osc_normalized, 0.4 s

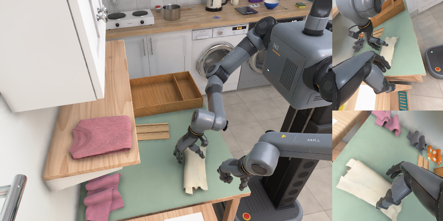R 506 91 881, -31 7 -95, 92 -24 -32, 83, tips 17 -3 124, 28 97 125, 6 96 125, -17 97 121. L 397 285 956, -7 14 -99, -51 85 16, 44, tips 17 -16 124, 26 -77 125, 6 -77 125, -13 -40 67. Base. Camera 681 720 1699, -9 -76 -64, -99 16 -5

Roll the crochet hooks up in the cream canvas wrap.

[0.003, 0.004, -0.129, 0.000, 0.000, 0.000, -0.73, 0.000, 0.000, 0.000, 0.000, 0.000, 0.000, 0.000, 0.000, 0.000, 0.000, 0.000, 0.000, -0.022, 0.053, 0.036, 0.048, 0.048, -0.101, 0.11, 0.000, 0.000, 0.000, 0.000, 0.000, 0.000, 0.000, 0.007, 0.000, 0.000, 0.000, 0.000, 0.000, 0.000, 0.000]
